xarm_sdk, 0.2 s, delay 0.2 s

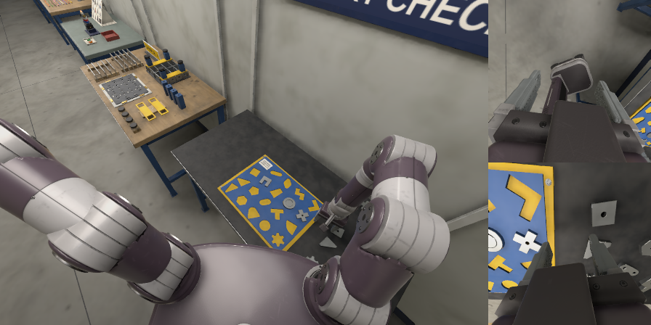R 339 -291 66, 1 0 -100, -46 -89 0, 64. L 169 461 195, 0 0 -100, 84 -54 0, 94. Base. Camera 15 10 872, 59 8 -80, 13 -99 0
right.set_servo_cartesian([338.5, -290.8, 65.8, -179.8, -0.5, -27.5])
right.set_gripper_position(583)
left.set_servo_cartesian([168.5, 460.7, 195.0, -179.9, 0.0, 57.2])
left.set_gripper_position(850)
base.move(0.0, 0.0, 0.0)

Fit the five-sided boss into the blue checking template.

right.set_servo_cartesian([261.6, -389.4, 61.9, -180.0, -0.4, -27.5])
left.set_servo_cartesian([168.2, 460.5, 195.1, -179.8, -0.1, 57.2])
base.move(0.1, 0.0, 0.0)
